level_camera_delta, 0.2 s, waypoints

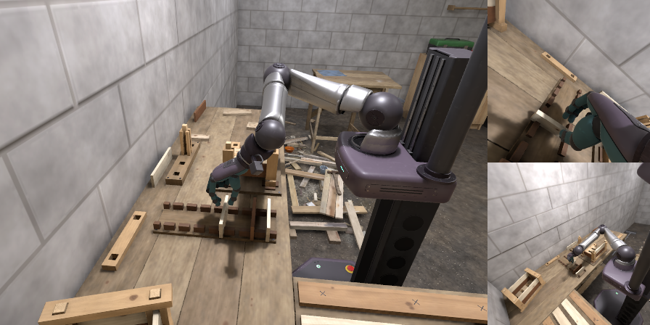R -41 521 663, -1 100 0, -100 -1 8, 20, tips 14 29 125, 23 64 126, 6 64 125, -10 40 66, -21 39 60. Base. Camera 606, 1 51 86, 100 -3 0

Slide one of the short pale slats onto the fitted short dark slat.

R499527500500500500498t501503500i501497500m500498500r500500499l499500499 B500500500
